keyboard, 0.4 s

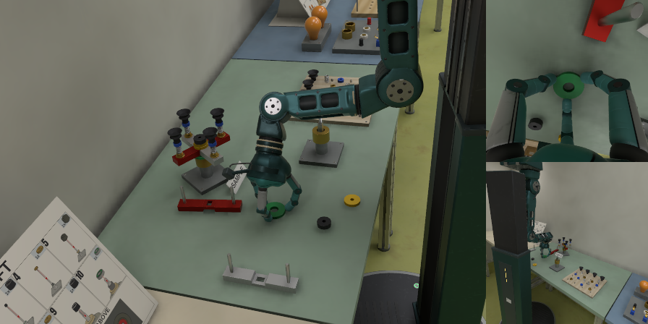R -33 862 986, -1 100 0, 41 0 91, 49, tips 0 -29 152, 29 17 152, -31 18 152. Base. Camera 877, -7 59 81, 99 12 0

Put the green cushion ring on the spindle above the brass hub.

> r14 x15
